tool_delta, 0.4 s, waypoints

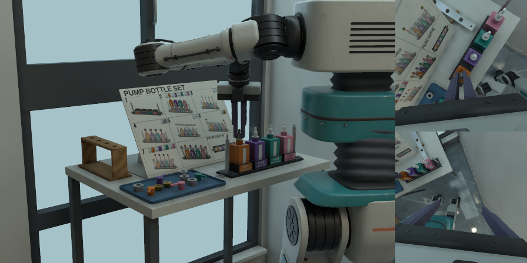R 575 44 1566, 0 100 0, 99 0 12, 128. L 131 337 1563, 4 98 19, 98 0 -19, 11. Base. Camera 465, 0 21 98, 100 0 0

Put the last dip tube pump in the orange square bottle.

L499500503500500500515
